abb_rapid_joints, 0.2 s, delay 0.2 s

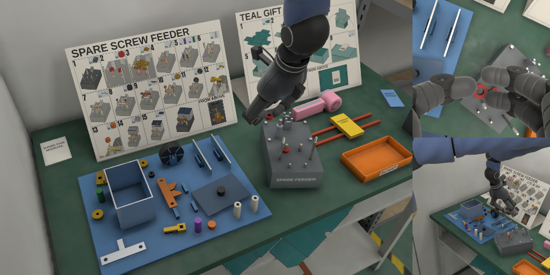R joints 100 52 -128 126 -65 -31 -106, 639 -354 195, 30 -16 -94, -9 -99 14, 6, tips 0 -17 159, 15 9 159, -15 15 160. Torso joints 893. Base. Camera 268 198 734, 52 -51 -69, -69 -72 0
MoveAbsJ [100.4,51.9,-127.6,125.6,-64.8,-31.5,-106.3], vmax, fine, tool0;
g_MoveTo 6.0;
Set_thumb [0.0,-16.6,158.9];
Set_index [15.2,8.9,159.2];
Set_middle [-15.2,14.9,160.3];
Set_torso [893.4];
Set_base [0.0,0.0,0.0];

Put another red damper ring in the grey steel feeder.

MoveAbsJ [99.8,65.5,-130.4,129.3,-55.7,-37.4,-132.3], vmax, fine, tool0;
g_MoveTo 0.0;
Set_thumb [0.0,-14.9,157.2];
Set_index [15.2,9.3,159.2];
Set_middle [-15.2,11.9,159.0];
Set_torso [898.1];
